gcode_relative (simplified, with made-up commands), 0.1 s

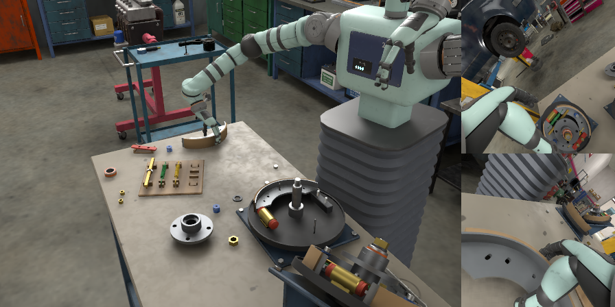R 312 -519 23, 0 0 -100, 2 100 0, 68, tips 12 -1 104, 20 79 105, 5 79 105. L 444 278 528, 0 1 -100, -100 0 0, 81, tips 13 10 103, 18 -89 104, 3 -90 105. Base. Camera 1151 668 814, -53 -68 -51, -77 63 -3

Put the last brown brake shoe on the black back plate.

T1 G91 G1 X0.0 Y0.0 Z0.0 A0.0 B0.0 C0.0 S59.6
T1 M100 (thumb) 0.2 6.9 0.0
T1 M100 (index) 0.0 -5.2 0.0
T1 M100 (middle) 0.1 -5.5 0.3
